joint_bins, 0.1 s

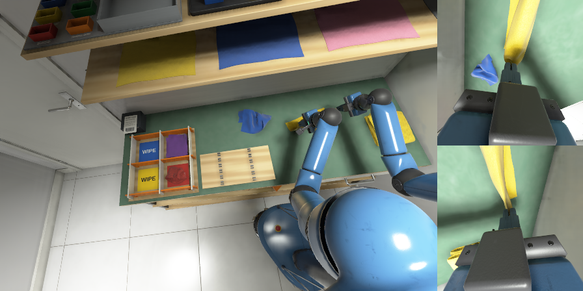R joints -3 13 95 5 -83 -101, 600 -171 142, 41 11 -91, 88 23 43, 2. L joints -29 13 95 -17 -89 -48, 548 30 143, 41 11 -91, -88 -23 -42, 2. Torso joints 744. Base. Camera 112 388 1044, 39 6 -92, -11 -99 -11

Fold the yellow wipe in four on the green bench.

128 125 129 127 125 128 3 127 125 128 132 126 130 0 128 128 128 128
